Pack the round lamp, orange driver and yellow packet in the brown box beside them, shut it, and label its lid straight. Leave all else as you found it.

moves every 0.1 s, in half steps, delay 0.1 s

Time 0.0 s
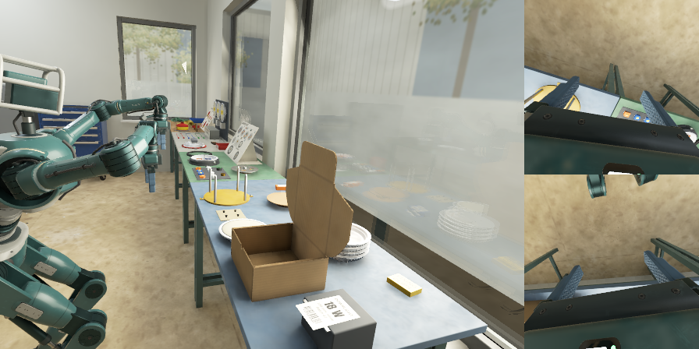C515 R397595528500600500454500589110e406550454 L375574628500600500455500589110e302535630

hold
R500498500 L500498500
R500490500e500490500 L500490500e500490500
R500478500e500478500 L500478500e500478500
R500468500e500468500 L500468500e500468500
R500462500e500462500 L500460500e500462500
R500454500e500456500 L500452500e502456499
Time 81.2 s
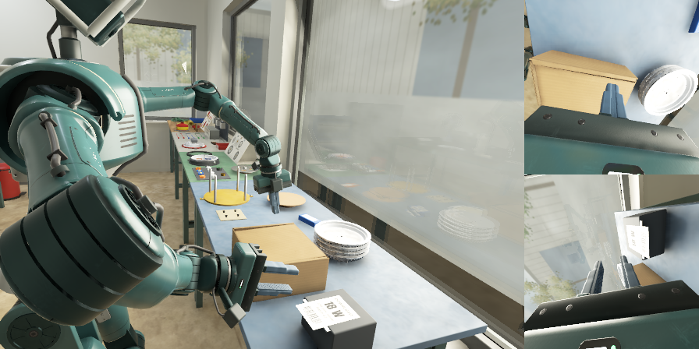C515 R520587381589526537476597490031e471528300 L516593483518598505592482534000e450507517

hold
hold
R502530501
R503562503
R506586507
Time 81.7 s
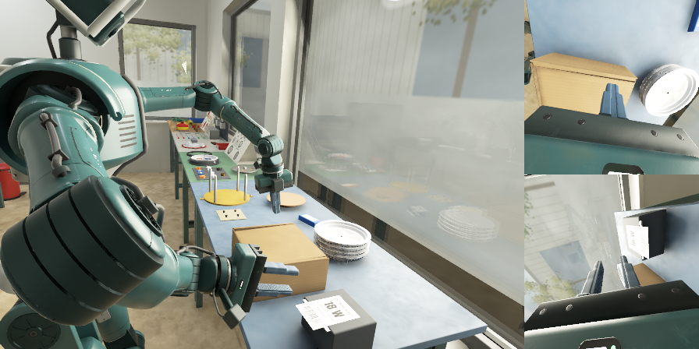C515 R520589381589526537476597490031e472529301 L516593483516598506593482533000e451507516

R510592508e534550549
R523576512502500501500
R536552517
R543530518
R539518516
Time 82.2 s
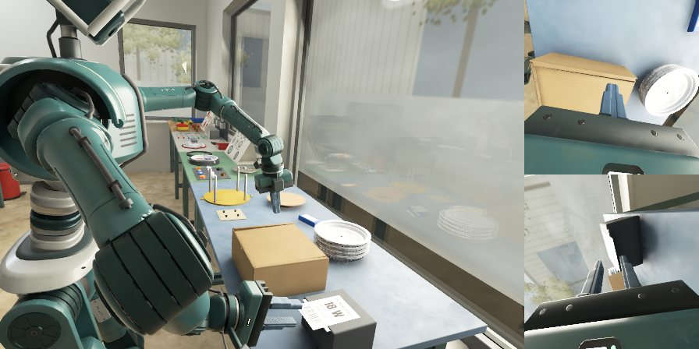C515 R524608383589525537476597491031e480540312 L517593483517598506593482533000e451507516

R524508510
R509502504
hold
hold
R500500500500500500469
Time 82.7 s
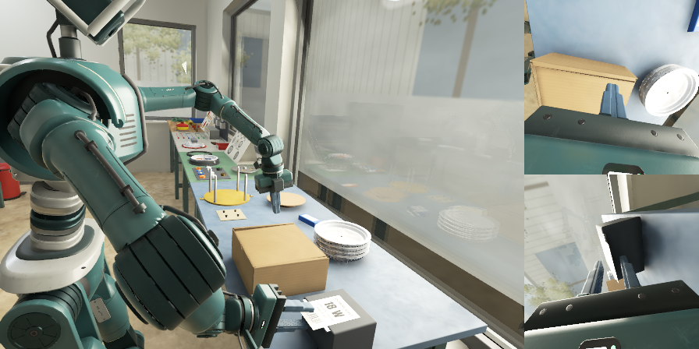C515 R530611386589526537476597491031e482542315 L517593483517598506593482533000e451507516

hold
hold
hold
hold
hold
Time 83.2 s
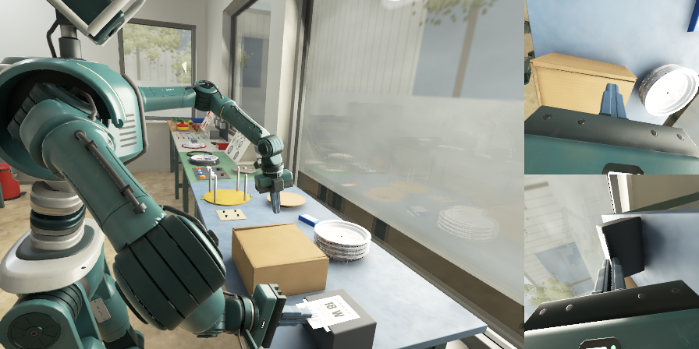C515 R530611386589525537476597491002e482542315 L517593483517598506593482533000e451507516

R498506499
R496496498
R494478498
R493456497
R489440495e492462473
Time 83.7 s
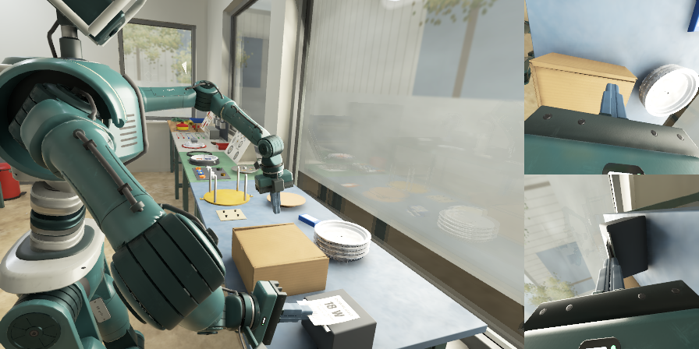C515 R530609386589525537477597491000e481540313 L517593483516598506593482533000e451507516

R491434496
R493432497
R493440497
R493452497
R496472498
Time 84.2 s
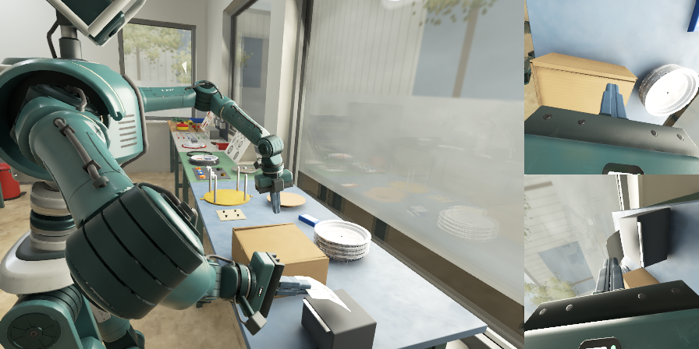C515 R528592385589526537476597490000e477531306 L517593483517598506593482533000e451507516

hold
hold
hold
R500500500
hold
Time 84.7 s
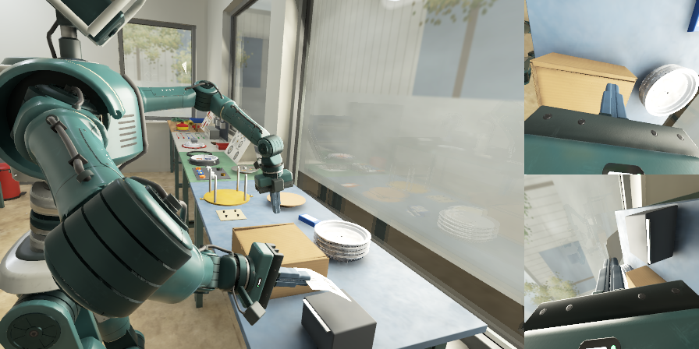C515 R527589385589526537476597491000e476530304 L517593483517598506593482533000e451507516

R497490514
R489474537
R481466566500502500500e540510540
R475466587e556520564
R470476600500502500500e562534586
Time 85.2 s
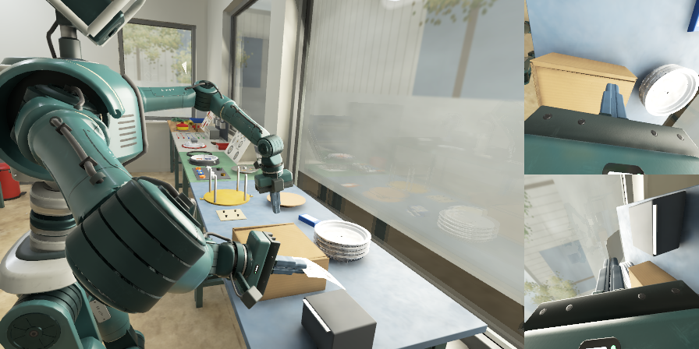C515 R525584392589526537476597491000e480531308 L516593483517598506593482533000e451507516

R468488604500504500500e558546600
R467498605e551550612
R467502605500502500500e539548616
R467500605500502500500e527546617
R467500605500502500500e517542617
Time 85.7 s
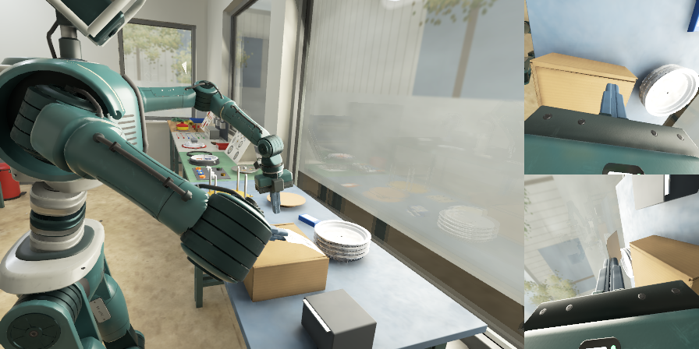C515 R517581419590526535476597491000e494542334 L517593483516598506593482533000e451507516

R468510604500502500500e505542614
R471522601500502500500e493542612
R472532588e484538597
R477536571500502500500
R485530546
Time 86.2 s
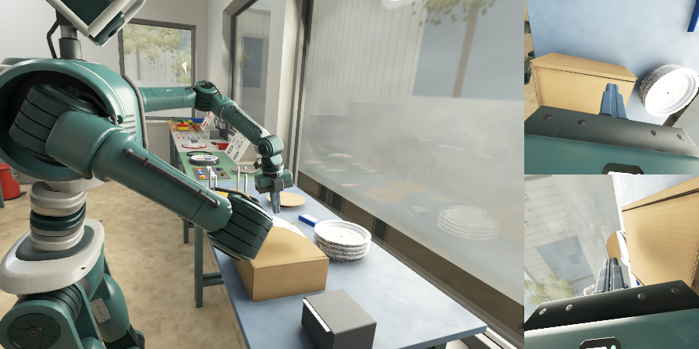C515 R509585446591526532476597491000e494553364 L517593483516598506593482533000e451507516

R493516521
hold
hold
hold
hold
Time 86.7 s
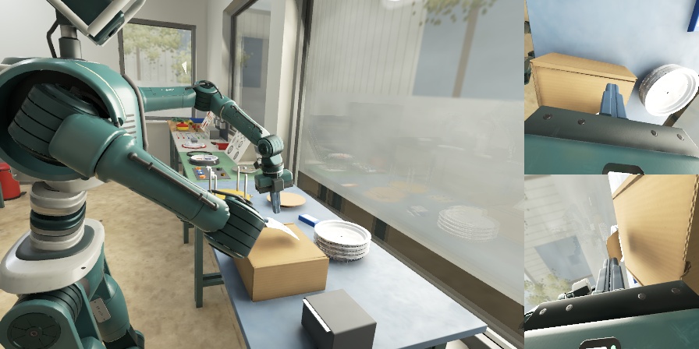C515 R507589452591526532476597492000e492556370 L517593483517598506593482533000e451507516

R502516496
R500534494 L502500496
R495544491 L507504477
R488546493 L517508453
R485544494500498500500 L524510432
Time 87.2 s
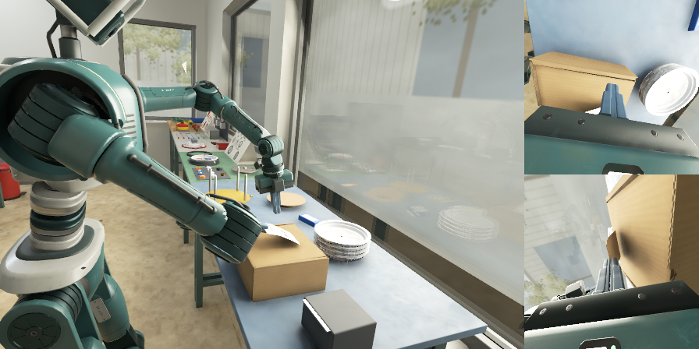C515 R507595451591526532476597491000e490559369 L517593481517598506593482533000e452507515

R487538495e490512504 L528512421497500501500e537514437
R493524497 L530520417
L525530424
L518536447
L510536472
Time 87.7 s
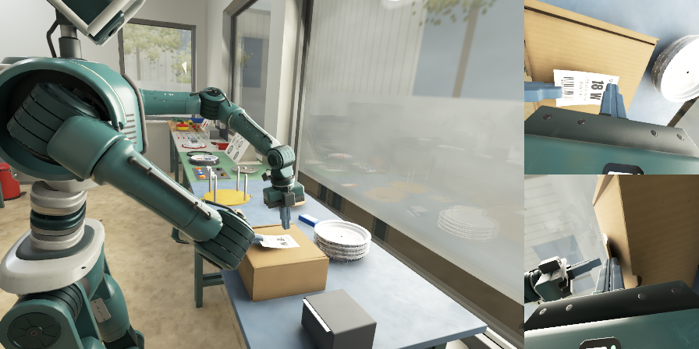C515 R504603450591525533476597491000e488562370 L524598461516599505593484533000e461513499

L504532491
L501522498
L500512500
hold
hold
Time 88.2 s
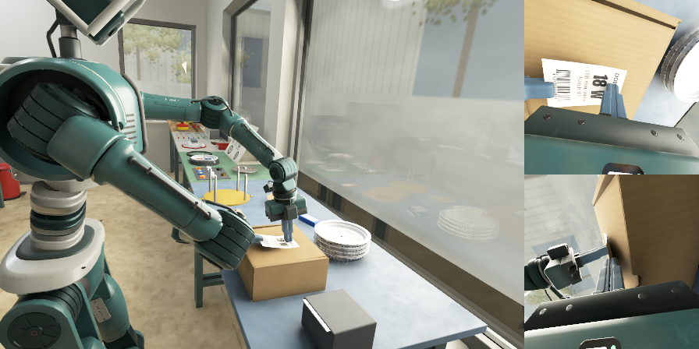C515 R504602450591526533476597491000e488562370 L525605458516599505593483533000e462518495

R500500500500500500514
hold
hold
hold
R489498495
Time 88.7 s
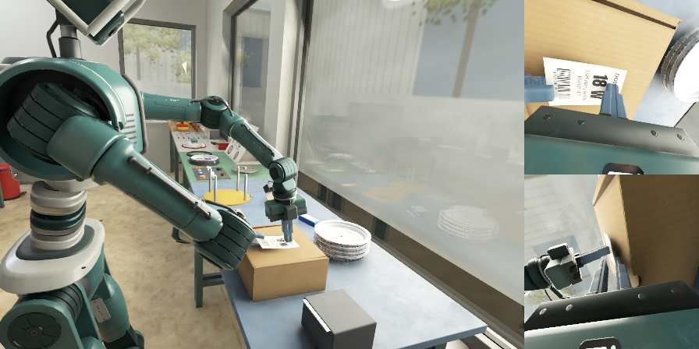C515 R504602450591526532476597491014e488562370 L525605458516599505593483533000e462518495

R472492490
R465486475
R474480457
R494478435 L500496500
R514474419e523470429 L498482499
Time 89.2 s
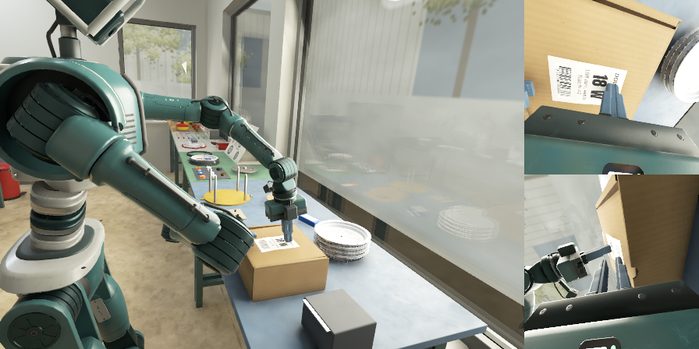C515 R499600445591526533476597491014e488562367 L525605458516599505593483533000e462518495

R524472410500500500536e524460417 L480476492
R527472407e516456409 L450486484e494464519
R527474407e507454405 L444508483
R527476407e500450405 L468526489
R526482416 L491528496500500500500
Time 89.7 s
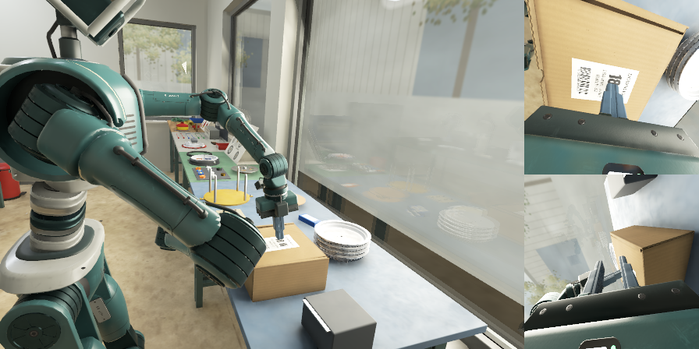C515 R504592422591526533476597491033e492552344 L517602455516599505593483533000e461513498

R522486431 L500516500
R515490454 L500498500
R507496479 L498482499
L481476494
L452484485
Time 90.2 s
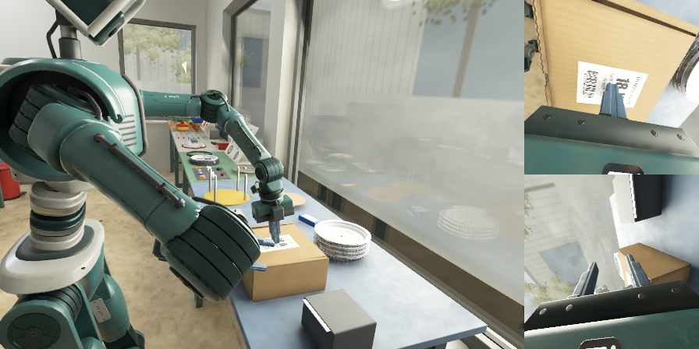C515 R508589406591526533475597491050e490543327 L516604454516599505593483533000e461513498

R500500500 L445506482
L468526489
L491530496
hold
L500488500e502488496
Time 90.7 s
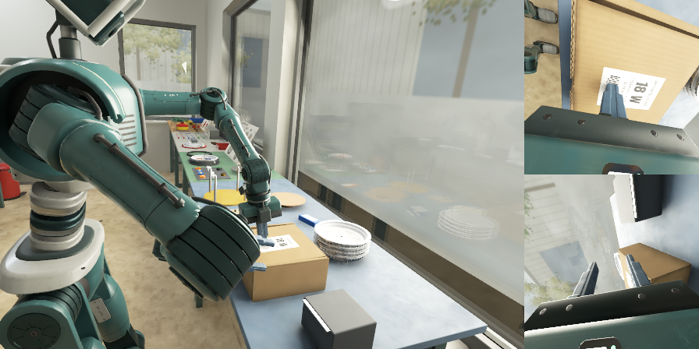C515 R508589406591526533476597491050e490543327 L507605451516599505593483533000e460512500

L497458501e495466507
L485434520500500500540e481448531
L466432551500500500540
L450442574500500500540
L444450583500500500540
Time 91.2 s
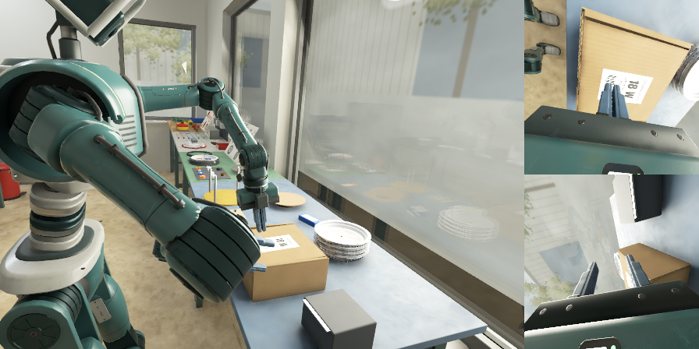C515 R508589406591526533476597491050e490544327 L504594456516599505593483533007e456503506

L446458579499500502540e439460570
L453466567501500503535
L468478545
L485492520
L498498504500500500500
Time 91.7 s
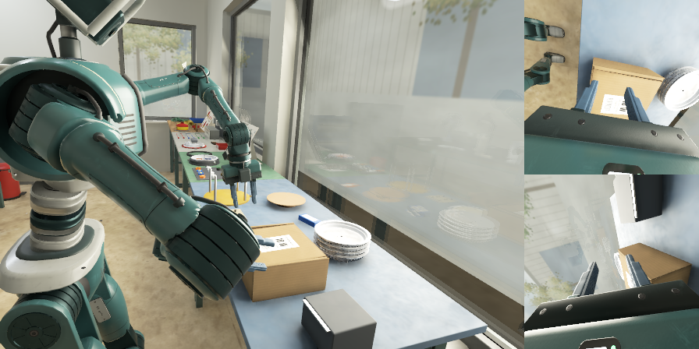C515 R508589406591526533476597491050e490543327 L492584473516599505593483533048e442494523

hold
hold
hold
hold
L500500500
